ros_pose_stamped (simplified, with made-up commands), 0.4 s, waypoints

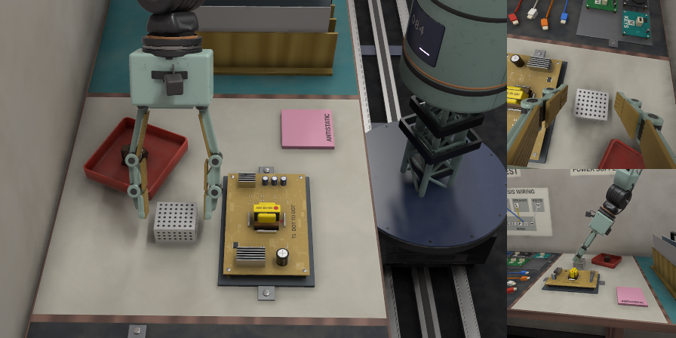R 837 339 73, 22 50 -84, 91 -41 0, 91. Base. Camera 993 1016 941, -26 -60 -75, -92 39 0
pose: {position: {x: 0.8373, y: 0.3393, z: 0.0726}, orientation: {x: -0.803, y: -0.523, z: -0.240, w: 0.155}}
gripper: {position: 0.0906}
base: {forward: 0.0000, left: 0.0000, turn_left: 0.000}

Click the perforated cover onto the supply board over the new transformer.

pose: {position: {x: 0.8376, y: 0.3391, z: 0.0392}, orientation: {x: -0.803, y: -0.522, z: -0.241, w: 0.155}}
gripper: {position: 0.0907}
base: {forward: 0.0000, left: 0.0001, turn_left: 0.000}
